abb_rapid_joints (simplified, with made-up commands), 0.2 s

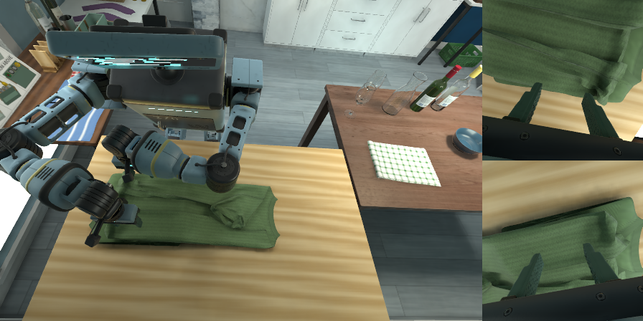R joints 118 30 -87 100 -90 92 -110, 505 -111 145, 0 1 -100, 0 -100 -1, 60. L joints 116 -7 -86 103 -91 95 -71, 322 -114 143, -1 1 -100, 0 -100 -1, 60. Torso joints 387. Base. Camera 694 198 890, -52 6 -85, -2 100 9
T_ROB_R: MoveAbsJ [118.1,29.8,-87.2,99.9,-89.8,92.1,-110.1], v10, fine, tool0;
T_ROB_R: g_MoveTo 60.2;
T_ROB_L: MoveAbsJ [115.6,-6.5,-85.6,102.6,-91.1,95.3,-71.2], v10, fine, tool0;
T_ROB_L: g_MoveTo 60.3;
Set_torso [387.2];
Set_base [0.0,0.0,0.0];

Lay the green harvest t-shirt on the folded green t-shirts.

T_ROB_R: MoveAbsJ [118.1,29.7,-87.2,99.9,-89.8,92.1,-110.1], v200, fine, tool0;
T_ROB_L: MoveAbsJ [115.6,-6.4,-85.6,102.7,-91.1,95.3,-71.2], v200, fine, tool0;
Set_base [-0.8,29.5,0.1];
